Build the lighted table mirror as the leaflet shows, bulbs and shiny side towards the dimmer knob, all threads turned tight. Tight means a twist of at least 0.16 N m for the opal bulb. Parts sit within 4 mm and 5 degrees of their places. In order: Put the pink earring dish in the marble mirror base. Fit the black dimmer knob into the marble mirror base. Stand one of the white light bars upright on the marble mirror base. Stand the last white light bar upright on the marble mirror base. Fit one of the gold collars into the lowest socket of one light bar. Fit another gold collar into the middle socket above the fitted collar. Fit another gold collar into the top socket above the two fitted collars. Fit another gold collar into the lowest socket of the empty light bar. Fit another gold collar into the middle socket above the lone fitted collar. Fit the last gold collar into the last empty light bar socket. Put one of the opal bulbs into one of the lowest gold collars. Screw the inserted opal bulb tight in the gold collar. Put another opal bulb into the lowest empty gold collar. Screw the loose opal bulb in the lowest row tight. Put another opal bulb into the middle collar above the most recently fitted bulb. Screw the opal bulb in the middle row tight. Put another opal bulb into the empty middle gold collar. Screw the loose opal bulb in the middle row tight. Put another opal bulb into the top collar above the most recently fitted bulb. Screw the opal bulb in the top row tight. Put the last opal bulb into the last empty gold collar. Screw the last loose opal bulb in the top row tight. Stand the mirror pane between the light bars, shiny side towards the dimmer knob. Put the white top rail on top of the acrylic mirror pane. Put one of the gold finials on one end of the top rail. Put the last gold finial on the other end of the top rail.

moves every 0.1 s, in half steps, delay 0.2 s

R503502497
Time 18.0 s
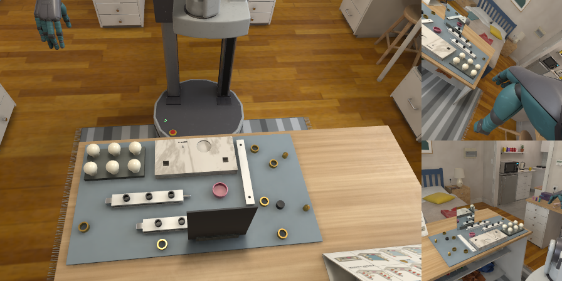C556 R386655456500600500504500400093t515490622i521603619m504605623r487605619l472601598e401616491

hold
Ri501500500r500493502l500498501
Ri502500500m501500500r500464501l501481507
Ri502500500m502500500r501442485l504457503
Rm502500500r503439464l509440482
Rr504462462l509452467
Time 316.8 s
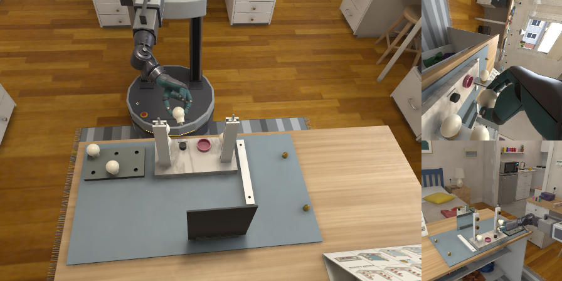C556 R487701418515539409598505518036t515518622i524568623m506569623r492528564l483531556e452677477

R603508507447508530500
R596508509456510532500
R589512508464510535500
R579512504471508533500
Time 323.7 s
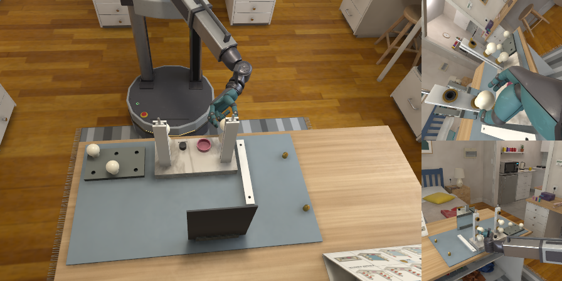C556 R521701409518505402402514483053t514513622i524580623m506581623r492529570l482531563e526697478

R501502499489500608500l500501506
R501502499489500608500r500500502l500501502
R501502499487498609500l500501502
R501504499489498608500
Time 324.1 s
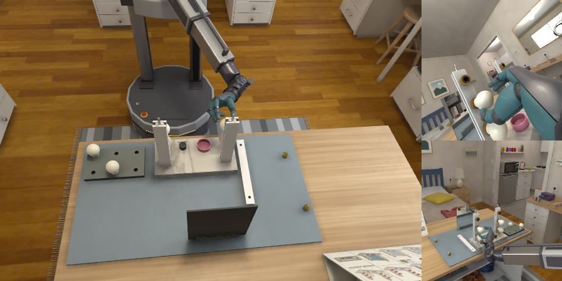C556 R522700409512509401423438485051t515514622i524580623m506580623r491532578l482531569e520712478

R501506499489498608500
R503506497490498609500
R501506499489498608500
R501508499489498608500
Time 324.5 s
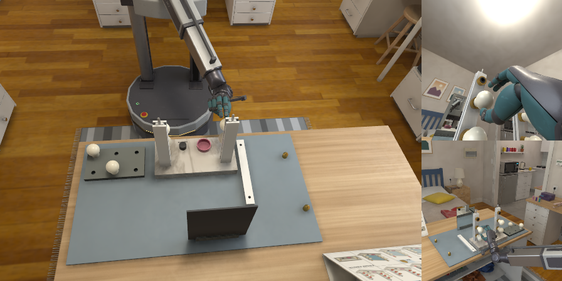C556 R522700409505507400493401493051t515515622i524580623m506580623r491531579l482532570e505717477

R501508499490498609500
R499508499490498609500
R497508497490498609500
R497510492491498608500
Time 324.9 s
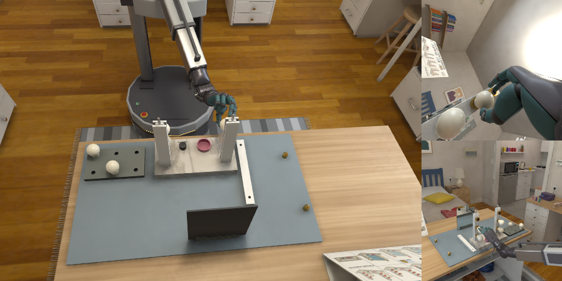C556 R523700409502501400568426500051t515515622i524580623m506580623r491531579l482532570e491710476

R498508484491498608500
R495508482491500599500
R495506482492500589500
R497504486495500575500
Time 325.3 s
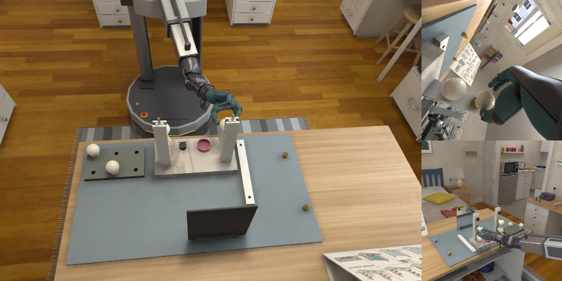C556 R524701407504495400600498504051t515515622i524580623m506580623r491531579l482532570e486696474

R495504487496500560500
R497504492498500537500
R497502494499500516500
hold
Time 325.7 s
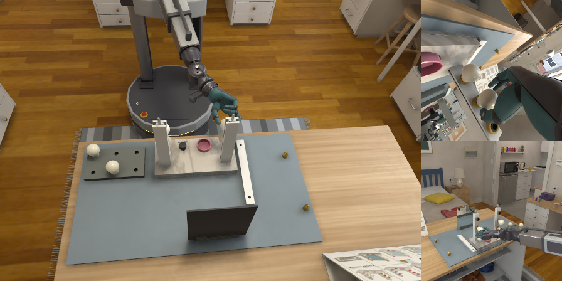C556 R523701404507492401588547502051t515515622i524580623m506580623r491531579l482532570e489687472

hold
R497504500501502499500m501499500
R499504501t500503500i500497500m501496500
R500504500500500497500t500504500i500496500m500495500
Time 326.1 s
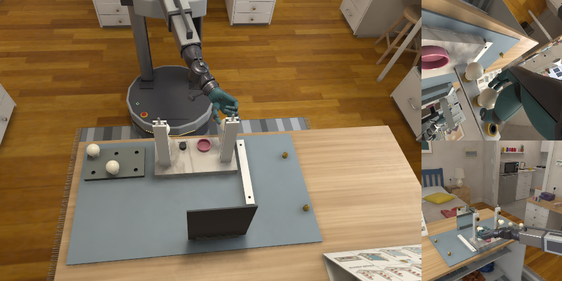C556 R523701404507492401586550502051t515515622i524580623m506580623r491531579l482532570e489686473

R500504500500500497500i500496500m500495500
R499504499t500498500i500495500m500495500
Ri500494500m500495500
Ri500494500m500495500
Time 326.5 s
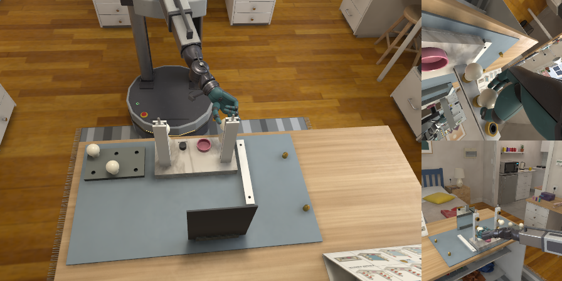C556 R523701405506492400587549502044t514517623i524576623m506575623r491531579l482532570e489687473

Ri500494500m500495500
Ri500494500m500500499
R497502497500500497500t501507499i499497500m500497499r500500499
R499502499502500480500t501516497i499494499m500494498r500499496l501500498
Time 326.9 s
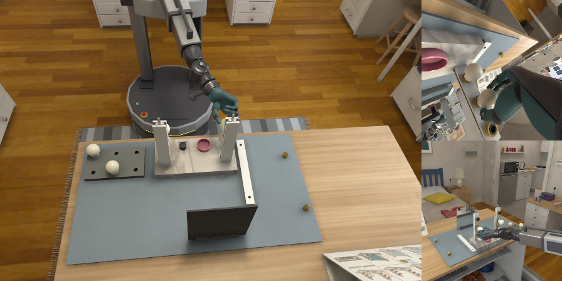C556 R523701405506492400587549502041t515514623i524570623m506570623r491531579l482532570e489687473

R499502499506500459500t502524494i498489497m499489497l501499496
R501502499507500438500t503525494i498487497m499488496r500499496l502499496
R500500497506500421500t503525494i498486497m499486496r500499496l502499496
R500498497508500408500m500487496r500499496l502500496
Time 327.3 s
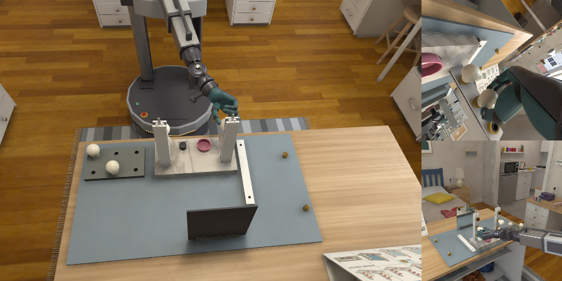C556 R523701405505494400596529503037t514517622i524569623m506569623r492530576l482531567e487692473

R500498497507502399500r500499496l501499496
R497500497509502395500t504526493r500499496l501499496
R497500497509500392500r500499496l500500497
R497500497508500389500r500499496
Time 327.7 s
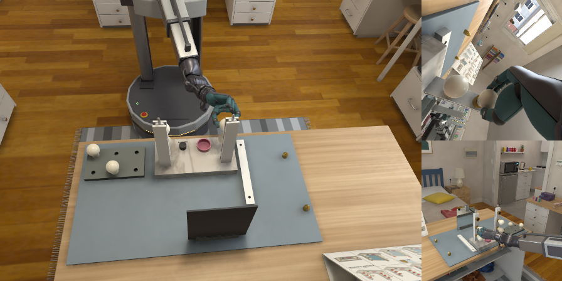C556 R523701405501499400592460502036t514516622i524568623m506568623r492529572l484530562e489706472

R497502497510500391500r500499496l500501498
R497504497510502391500r500500496
R497504497510502391500
R497504497509500392500
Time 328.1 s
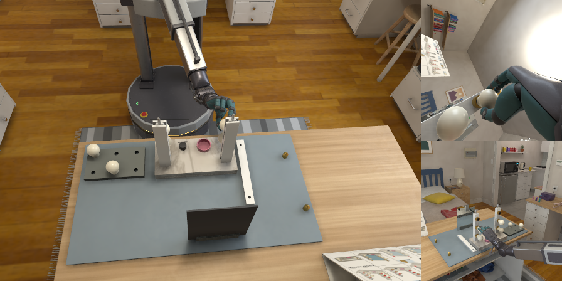C556 R523700404503505400534406496036t514517622i524568623m506569623r492528568l484531558e501717473

R498504496509500392500r500500497l500500499
R498504496510502391500
R498504496510502391500
R497506497510502391500
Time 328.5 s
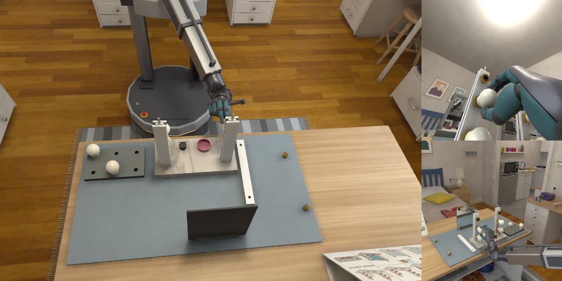C556 R522700404509508401456411489036t515517622i524568623m506569623r492528565l483531557e517716473

R497506497511502392500
R500506497511502392500
R500506497511502392500
R499506499511502392500
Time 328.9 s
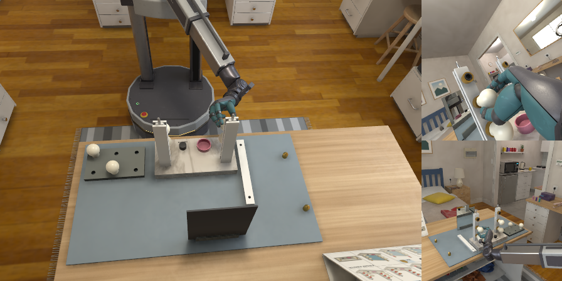C556 R522701404515507401405472484037t515517622i524568623m507569623r492528565l483531556e527703474

R499506499511500392500
R499506499511500395500
R499504499512502401500
R499504499511500416500
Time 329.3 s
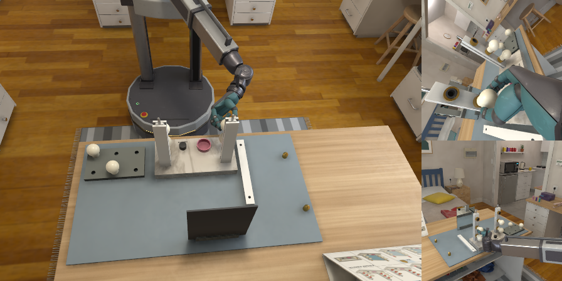C556 R522701404518501402416551484036t514517622i524568623m506569623r492528565l483531556e523687474

R500504500507500438500
R499502499505500463500
hold
Rm499486495r500501498
